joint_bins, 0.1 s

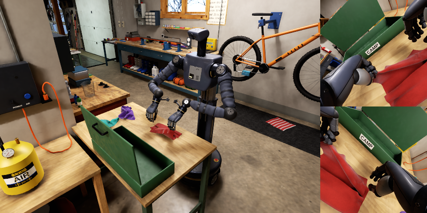R joints 38 34 -59 111 21 -74 52, 513 -90 97, 2 4 -100, 98 20 3, 15, tips 14 32 124, 22 62 126, 4 61 126, -12 61 121, -28 62 109. L joints 35 37 -62 118 8 -76 65, 499 100 104, 15 -5 -99, -99 8 -15, 0, tips 15 -50 120, 20 -56 125, 4 -52 124, -12 -50 121, -28 -52 109. Torso joints 766. Base. Camera 1371 953 926, -59 -66 -46, -74 68 -2

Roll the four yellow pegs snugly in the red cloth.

131 124 127 122 135 124 125 67 128 126 128 128 131 128 128 130 128 128 130 128 128 131 128 128 128 128 128 128 128 128 1 128 128 128 128 128 128 128 128 128 128 128 128 128 128 128 128 128 128 128
